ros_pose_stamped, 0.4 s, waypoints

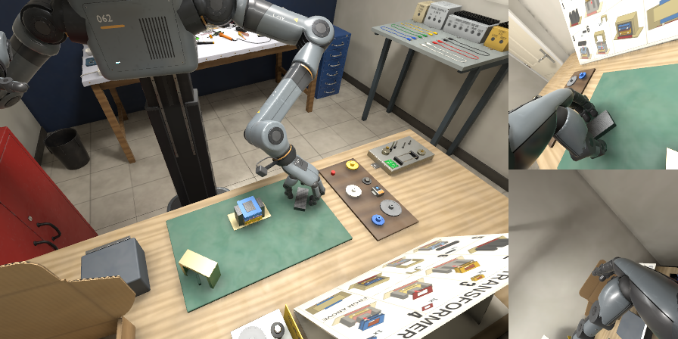R 492 -186 413, 64 75 -13, 73 -66 -19, 96, tips 17 -13 122, 29 106 123, 6 107 125, -18 107 121. L 473 382 24, 0 -1 -100, -44 -90 1, 45, tips 17 -16 123, 26 -78 125, 6 -78 125, -13 -40 67. Base. Camera 934 179 637, -70 10 -71, 18 98 -3
right_pose: {position: {x: 0.4919, y: -0.1856, z: 0.4128}, orientation: {x: -0.709, y: -0.246, z: -0.570, w: 0.334}}
right_gripper: {position: 0.0960}
right_thumb: {thumb_x: 0.0168, thumb_y: -0.0127, thumb_z: 0.1219}
right_index: {index_x: 0.0291, index_y: 0.1060, index_z: 0.1235}
right_middle: {middle_x: 0.0056, middle_y: 0.1070, middle_z: 0.1246}
right_ring: {ring_x: -0.0180, ring_y: 0.1068, ring_z: 0.1211}
left_pose: {position: {x: 0.4733, y: 0.3815, z: 0.0242}, orientation: {x: 0.974, y: -0.225, z: -0.001, w: 0.003}}
left_gripper: {position: 0.0454}
left_thumb: {thumb_x: 0.0168, thumb_y: -0.0158, thumb_z: 0.1235}
left_index: {index_x: 0.0263, index_y: -0.0776, index_z: 0.1245}
left_middle: {middle_x: 0.0056, middle_y: -0.0778, middle_z: 0.1245}
left_ring: {ring_x: -0.0131, ring_y: -0.0404, ring_z: 0.0669}
base: {forward: 0.0000, left: 0.0000, turn_left: 0.000}

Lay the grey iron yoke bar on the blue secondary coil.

right_pose: {position: {x: 0.4917, y: -0.1855, z: 0.4127}, orientation: {x: -0.709, y: -0.246, z: -0.570, w: 0.334}}
left_pose: {position: {x: 0.4734, y: 0.3814, z: 0.0235}, orientation: {x: 0.974, y: -0.225, z: 0.000, w: 0.004}}
left_gripper: {position: 0.0244}
left_thumb: {thumb_x: 0.0169, thumb_y: -0.0277, thumb_z: 0.1235}
left_index: {index_x: 0.0253, index_y: -0.0659, index_z: 0.1245}
left_middle: {middle_x: 0.0056, middle_y: -0.0663, middle_z: 0.1245}
left_ring: {ring_x: -0.0131, ring_y: -0.0404, ring_z: 0.0662}
base: {forward: -0.0001, left: 0.0000, turn_left: 0.000}
